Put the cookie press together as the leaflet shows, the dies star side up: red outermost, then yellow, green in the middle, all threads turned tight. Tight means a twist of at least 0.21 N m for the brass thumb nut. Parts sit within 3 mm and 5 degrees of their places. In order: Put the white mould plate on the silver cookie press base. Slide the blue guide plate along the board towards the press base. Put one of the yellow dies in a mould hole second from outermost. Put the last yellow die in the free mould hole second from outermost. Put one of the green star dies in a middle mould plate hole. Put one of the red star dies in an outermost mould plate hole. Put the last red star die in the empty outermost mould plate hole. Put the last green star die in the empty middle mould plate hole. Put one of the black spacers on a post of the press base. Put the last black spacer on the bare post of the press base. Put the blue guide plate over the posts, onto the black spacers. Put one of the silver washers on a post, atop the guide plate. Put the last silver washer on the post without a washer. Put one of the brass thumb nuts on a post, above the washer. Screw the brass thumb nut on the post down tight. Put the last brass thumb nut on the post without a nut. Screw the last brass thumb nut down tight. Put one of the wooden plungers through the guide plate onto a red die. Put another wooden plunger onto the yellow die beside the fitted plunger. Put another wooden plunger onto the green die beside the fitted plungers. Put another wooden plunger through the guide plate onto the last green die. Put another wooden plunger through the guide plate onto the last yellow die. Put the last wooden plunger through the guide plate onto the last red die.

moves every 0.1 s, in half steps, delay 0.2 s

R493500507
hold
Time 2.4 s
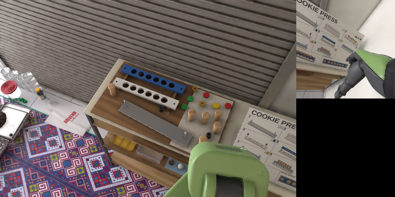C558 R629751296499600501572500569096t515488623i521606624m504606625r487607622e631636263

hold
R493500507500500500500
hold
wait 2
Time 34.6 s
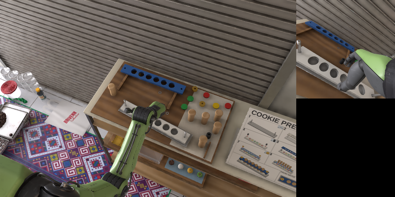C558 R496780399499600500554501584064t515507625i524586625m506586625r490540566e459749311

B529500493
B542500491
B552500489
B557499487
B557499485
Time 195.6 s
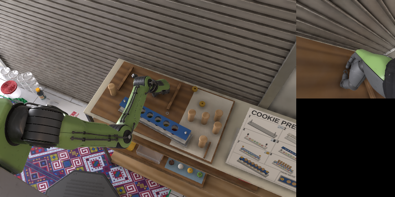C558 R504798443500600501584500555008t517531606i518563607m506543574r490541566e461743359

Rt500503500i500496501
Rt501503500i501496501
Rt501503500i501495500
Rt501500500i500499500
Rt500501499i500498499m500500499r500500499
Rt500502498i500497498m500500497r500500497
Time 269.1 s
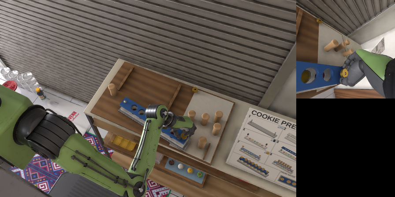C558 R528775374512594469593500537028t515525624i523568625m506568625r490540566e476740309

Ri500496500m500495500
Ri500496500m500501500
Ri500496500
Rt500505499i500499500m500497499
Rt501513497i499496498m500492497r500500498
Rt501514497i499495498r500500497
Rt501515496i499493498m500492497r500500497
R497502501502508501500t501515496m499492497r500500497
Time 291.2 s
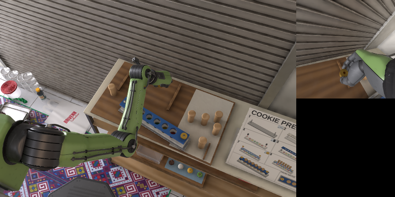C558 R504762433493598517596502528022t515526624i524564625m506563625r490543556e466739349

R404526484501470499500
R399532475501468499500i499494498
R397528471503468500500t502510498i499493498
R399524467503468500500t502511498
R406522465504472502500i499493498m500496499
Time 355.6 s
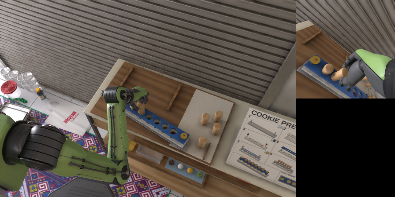C558 R481763406517598488558500581028t515525624i524568625m506568625r490542556e460749325

R497538500501492499500
R497534500500494500500
R497528500500496500500
R499516501
hold
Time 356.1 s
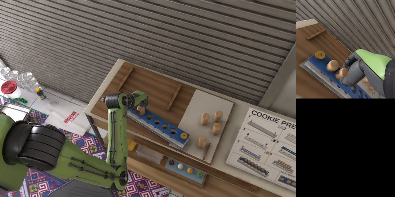C558 R481771406519598490552499585028t515525624i524568625m506568625r490542556e458750320

hold
R499504501t500509498i500495499m500495498r500501500
Rt500503500i500498500m500498500
Rt500499500i500501500m500501500r500499500
R499498501t500498500i499502500m500502500r500499500
R506472503500510500500t500497500i500504500m500504500
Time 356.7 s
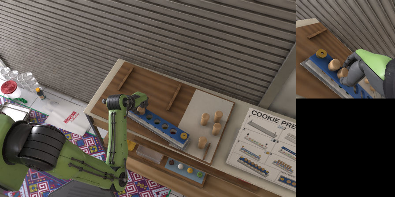C558 R481773406519598491551498586029t515524624i524568625m506568625r490543556e458750319

R518450507500520503500t500496500i500505500m500504500
R552466520503536506500t500495500i500507500m500507500r500499504
R587496527504550507500r500499505
R606516524507556507500r500500507
R609522515508554506500r500499506
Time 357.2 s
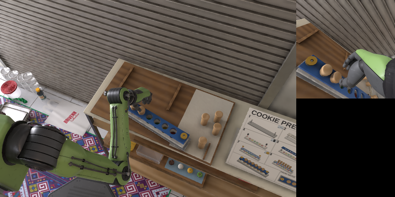C558 R486766408515598489564499577040t515519625i524574626m506574626r490542557e462748326

R609520507510554504500
R609516501511554503500r500499502
R609514492513554502500r500500501
R611512483513556502500
R610508473513556499500
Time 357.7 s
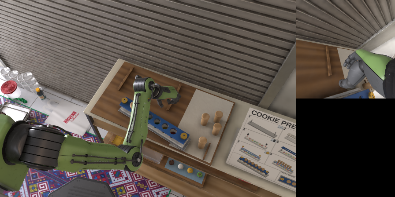C558 R515770412503600492594500534045t515517625i524577626m506577626r490540565e473739336

R605506466514556497500
R599504458514556497500
R592500454513552496500
R573500458510542496500
R550500466509530497500
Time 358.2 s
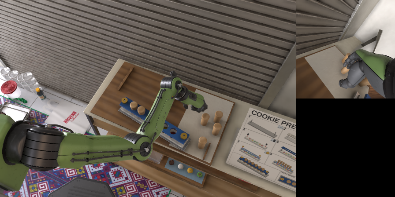C558 R543772405501600504598500482045t515517625i524577626m506577626r490540566e482729343

R526500481506516497500
R507502493501506499500
hold
hold
hold
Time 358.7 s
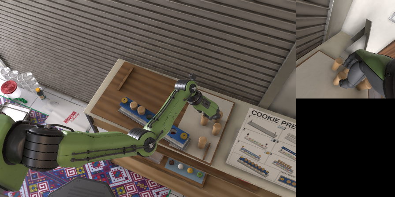C558 R556772398504599510591500458045t515517625i524577626m506577626r490540566e485724344

R499516501500496500500
R497532500500492500500
R497538500500492500500
R500534500500492500500
R500520503
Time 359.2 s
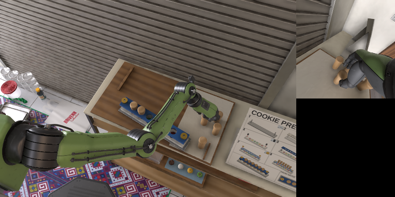C558 R555776398504599509592500461045t515517625i524577626m506577626r490540566e485725344

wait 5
R501502501
hold
hold
hold
Rt500505500i500495500m500494500
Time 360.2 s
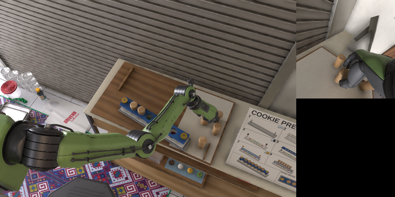C558 R555779398504599510593500464045t515517625i524577626m506577626r490540566e484726343

hold
Rt500505500i500495500m500494500
Rt500505500i500495500m500494500
Rt500504500i500495500m500494500
Rt500501500i500494500m500494500
Rt500500499i500494500m500500499
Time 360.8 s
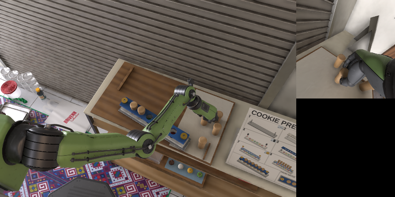C558 R555779398504599510593500464032t515523625i523570626m506569626r490540566e484726343

Rt500504499i500499500m500498499
Rt501510498i500499499m500496498r500500499
Rt501512498i500498499m500495499r500500497
R491492508500498500500i499496499
R477474522499496501500m500494498r500500497
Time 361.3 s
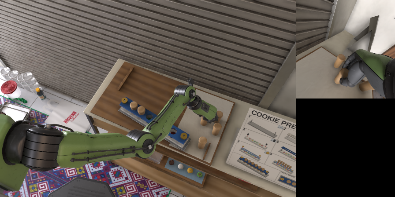C558 R555779398504599510593500464029t515523624i524567626m507568625r490540565e484726343

R454468539497490503500t501509499r500500497
R430474551498478504500
R414482555496470504500t501509498r500500497
R410486553497466506500t501511498
R407484550497466506500t501512497i500495498m499493498r500501497
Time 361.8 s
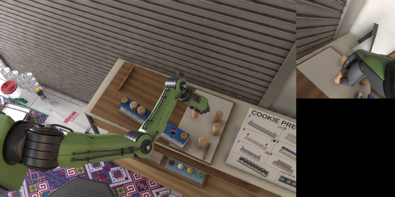C558 R543772407501600508597501476029t515524625i524567626m507567625r490540560e482728344

R404482545497466506500t501513497
R403480540498466504500
R402478533498466504500i499495499r500501499
R406478523498468504500t500512497
R418478518500472503500
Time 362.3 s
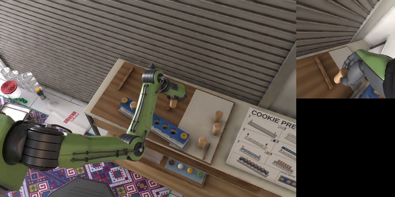C558 R517766418495600505600505508028t515524624i524567625m506567626r490541557e474736344

R442486511500480503500m500492497r500501499
R472496508
Rt501510498m500493498
Rt500509498i499497499m500494498
hold
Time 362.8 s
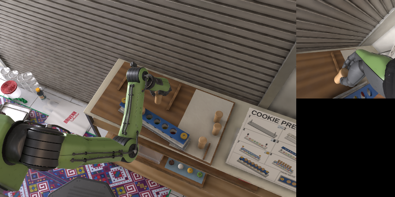C558 R502762421492600503596507526028t515524624i524567625m506567626r490543556e468740344

B502500496
B507500483
B514500466
R503504500 B521499452
B526499442
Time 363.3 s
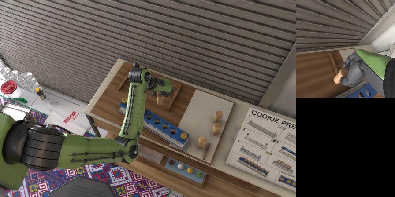C558 R506762418492600504597507522028t515524624i524567625m506567626r490543556e469740344

R502504501 B527499439
R499502502500500500500 B526499441
B523499447
B518499459
B510500476
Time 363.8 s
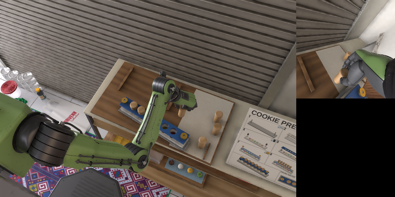C558 R531762400493600505600507500028t515524624i524567625m506567626r490543556e478740336

R499500502
hold
R496500500
hold
hold
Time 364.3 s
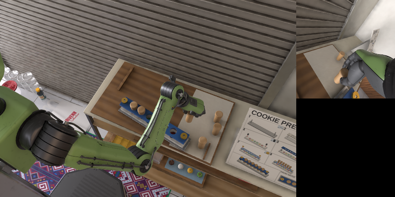C558 R537762394494600506600507494028t515524624i524567625m506567626r490543556e481740333

hold
hold
R481486506500494500500
R461474513500486500500
R438482519500476500500
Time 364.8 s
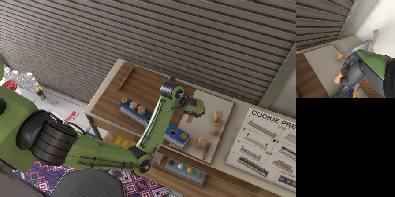C558 R536762394494600505600507495028t515524624i524567625m506567626r490543556e481740332

R418498522501466498500
R407502521501460498500
R404500519504460497500t500511498i499496499m500493497
R404498515504462497500t500512498i499495499m500492497
R405496508504462497500
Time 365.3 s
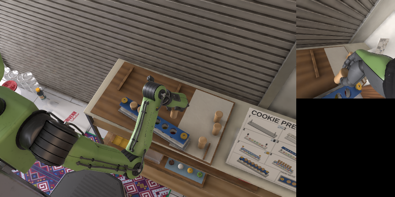C558 R517758399494600504597505523028t515524624i524567625m506567626r490543556e473746332

R408496503505462496500t500513497
R414498500507466495500
R437510498506476497500
R465522497503486499500
R486520501t500511498i500496500
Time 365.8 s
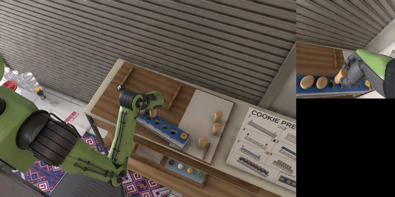C558 R493757400497600508584498555028t514524625i523567625m506567625r490543556e456754327

Rt500509498i500497500m500494498
hold
hold
hold
hold
hold
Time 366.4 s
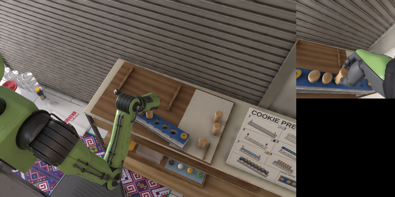C558 R490760399496600508582498558028t514524624i524567626m506567625r490543556e452755324

hold
R497502501
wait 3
R497508501500498500500
R496512500
R497512501500498500500
R499510502
R500510500
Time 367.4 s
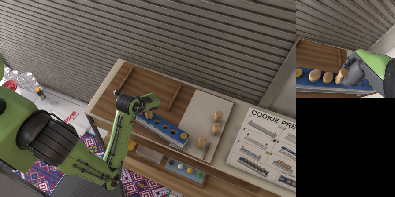C558 R490761399496600508581498559028t514524624i524567626m506567625r490543556e451755324

R500510500
R500508500
hold
hold
hold
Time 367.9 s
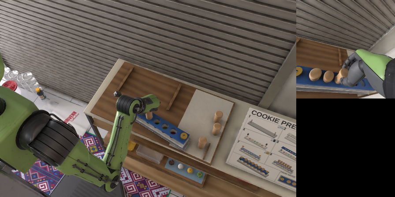C558 R490763400496600508581498559028t514524624i524567626m506567625r490543556e450756323

R500514500504504502500
R501528498505506503500
R501536498
R500538500502500501500
R500534500
R500526500501498498500
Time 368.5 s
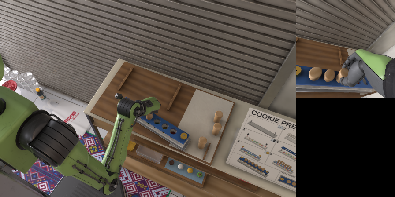C558 R490767399495599511582498557028t514524624i524567626m506567625r490543556e449756319

R498516499
hold
R499502502
hold
hold
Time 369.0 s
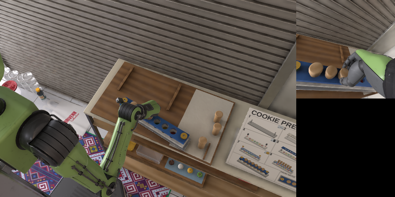C558 R490773399495599511582497558028t514524624i524567626m506567625r490543556e447756316

hold
Rt501509498r500500501
Rt500504499i499498499m500497499
Rt500499500i500501500m500501500r500500499
Rt500499500i500502500m500502500r500500499
Rt500498500i500503500m500503500
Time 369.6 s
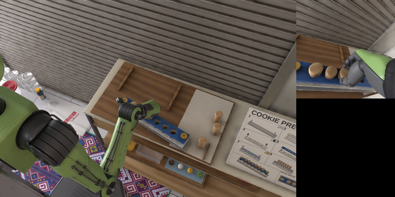C558 R490773399495599511582497558029t514523624i523567625m506567625r490543556e447756317

Rt500496500i500504500m500504500
Rt500493500i500509500m500508500r500499503
Rt500496500i500507500r500499505
Rt501498500r500499506
Rr500499506
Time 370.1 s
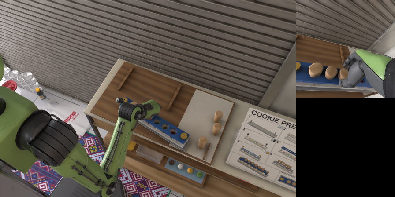C558 R490773399495599511582497558043t514517625i524575626m506575626r490542557e447756317

Rr500499505
Rr500499504
hold
R501486503500502500500
R506458506500504500500
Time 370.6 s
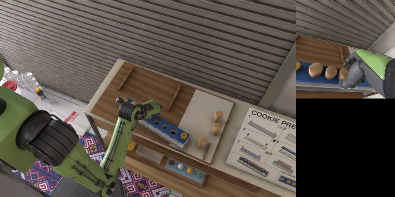C558 R490773399495599511582497558046t515516624i524577625m506577626r490540565e447756317

R532456517496508498500
R565480530494512499500
R588506535493512496500
R594520532493512496500
R597522527495512497500
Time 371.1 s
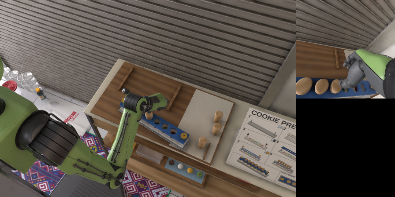C558 R500765404497600509585498552046t515516624i524577625m506577626r490540566e455754325

R597520522496514495500
R599518514496514495500
R602516509495514497500
R604512501496516498500
R604510496497518496500
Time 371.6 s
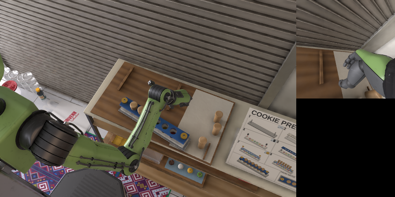C558 R527771410500600503591499541046t515516624i524577625m506577626r490540566e469747335

R604506487497518496500
R603504480498518499500
R599502476498520499500
R594500468500520500500
R579498467500516500500
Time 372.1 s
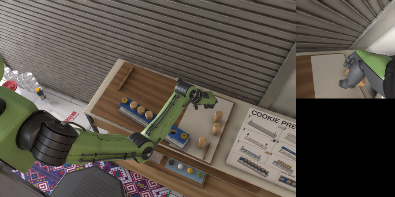C558 R555772408500600500597500525046t515516624i524577625m506577626r490540566e483736344

R559498470500512500500
R534498479501508498500
R512500490501504498500
hold
hold
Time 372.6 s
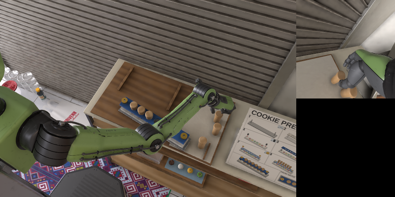C558 R571771401500600500599500513046t515516624i524577625m506577626r490540566e491726348

hold
R502512501500498500500
R501522503
R499528502500498500500
R499528502500498500500
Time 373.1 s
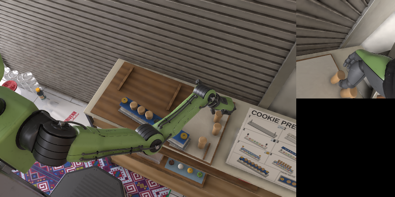C558 R571773401500600500599500514046t515516624i524577625m506577626r490540566e491726347

R499526502500496500500
R499520502
R500514500
hold
hold
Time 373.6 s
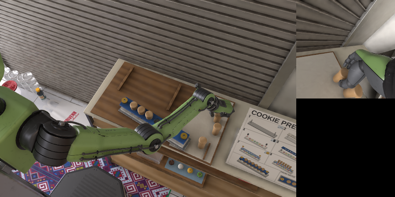C558 R571779401500600500599500516046t515516624i524577625m506577626r490540566e491726348

hold
Rt500505500i500495500m500495500
hold
Rt500505500i500495500m500495500
Rt500505500i500495500m500495500
Rt500504500i500495500m500495500
Rt500505500i500495500m500495500
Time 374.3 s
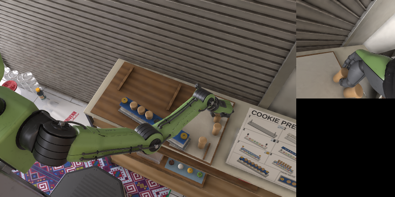C558 R571779401500600500599500516036t515521625i524572625m506572625r490540566e491726348

R499502502t500500499i500499500m500494500
Rt500503499i500498499m500499499
Rt500509498i499496499m500498498r500500499
Rt501513498i499495499m500497498r500500497
R490490506t501510498i499496499m500497499
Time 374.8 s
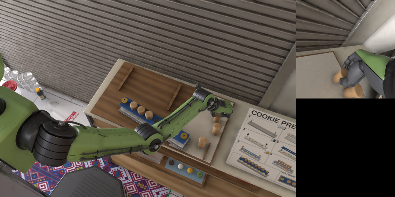C558 R571779401500600500599500516031t515522624i524568626m506567626r490540566e491726348

R476468512498498499500m500496499r500500497
R449460518496492498500i500495499r500500497
R423466522496486498500i500494499
R405474522498484499500t501510498m500495498r500500497
R399478516498484499500t501511498i499493498m500494498
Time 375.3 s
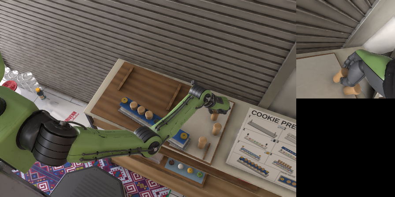C558 R565773403501600499598499519029t515524624i524568625m506568625r490540562e488730346

R397480506497484501500r500501497
R396480499499484502500
R396480495499486502500t501512498i499495499m500496499r500501498
R396478488501486503500
R397478481501486503500r500501499
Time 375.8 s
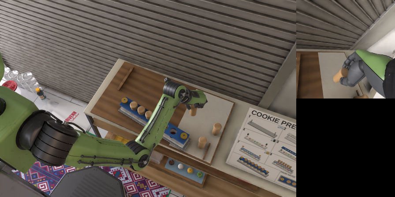C558 R539766405502600498594498533028t515524624i524567625m506567625r490541558e478742337

R400478474501488503500
R403480469501488503500
R405482465500488504500
R423496470500490504500
R449516480501492503500
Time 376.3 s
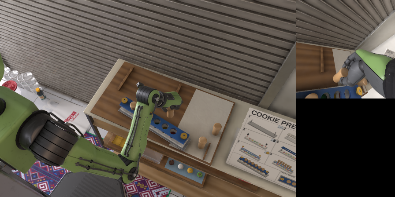C558 R511759398502600500589499545028t515524625i524568625m506567625r490542556e467749327

R473522490499494502500
R490514497
hold
R496502503
hold
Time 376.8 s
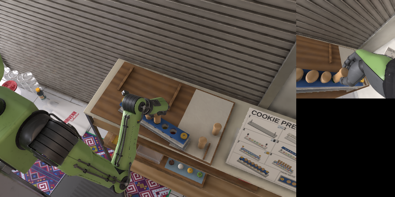C558 R499760393500600500586500551028t515524625i524568625m506567625r490542556e460752321

hold
hold
R500506500
R501510503
R499512502500498500500
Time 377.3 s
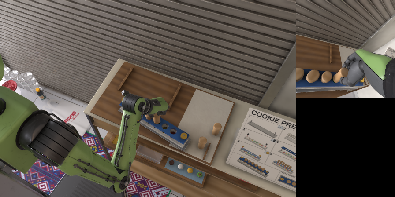C558 R499760393500600500586500551028t515524625i524568625m506567625r490542556e460753321

R499512502
R500512500
R498512499
hold
hold
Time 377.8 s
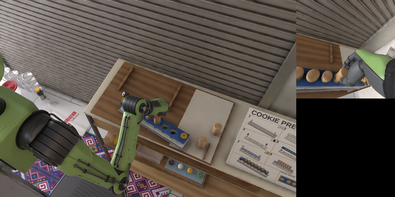C558 R499763393500600500586500551028t515524625i524568625m506567625r490542556e459753320

hold
R499522502501496498500t502511497i499494498m500495498r499501499
R499542502501494498500
R500548500500494500500
R499542502500496500500
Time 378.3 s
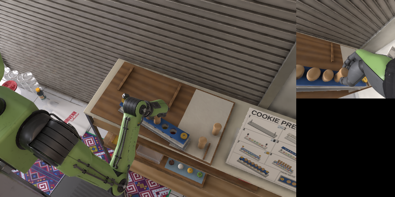C558 R499766393500600500585500553028t515524624i524568625m506567625r490543556e458753318

R497528501
hold
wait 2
Rt500506499i500497499m500498499
R499504502t500500501i500499500m500499500
Rt500498500i500501500m500501500
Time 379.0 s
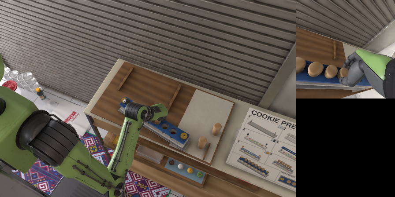C558 R499773393500600500583500555028t516524624i524568625m506567625r489543555e455754315

Rt500498500i500503500m500503500
Rt500497499i500504500m500504500
Rt500494500i500507500m500508500r500499503
Rt500496500r500499505
Rr500499505
